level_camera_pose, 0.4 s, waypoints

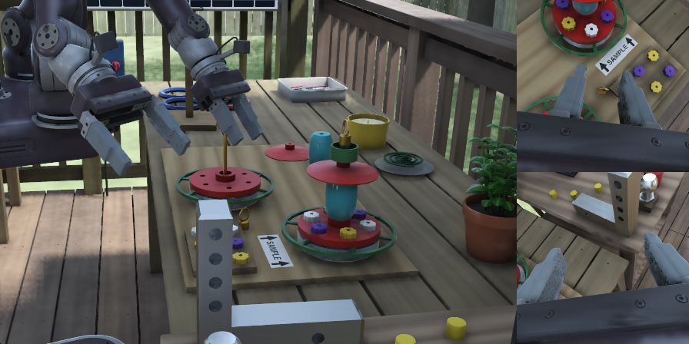R -136 296 885, 64 55 -53, -65 3 -76, 94. L -15 366 1212, 50 73 -47, -69 1 -73, 40. Camera 557, 1 34 94, 100 -2 0
R466574471564555447435503424094 L496592553550573453431501427040

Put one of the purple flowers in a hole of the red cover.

L494618523545572447424500435040
